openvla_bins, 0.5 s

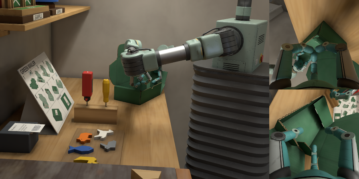R 71 -66 2029, -47 69 -55, -85 -53 6, 68, tips 0 -42 144, 36 21 145, -37 21 144. L 34 -27 1831, 18 72 67, -75 54 -38, 8, tips 0 13 128, 9 -5 126, -11 -7 126. Base. Camera 1438, 5 -96 -27

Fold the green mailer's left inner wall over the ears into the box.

128 128 129 128 128 128 133 128 128 128 128 128 128 128 128 128 110 118 156 151 103 63 0 128 119 123 116 134 121 139 135 121 128 128 128
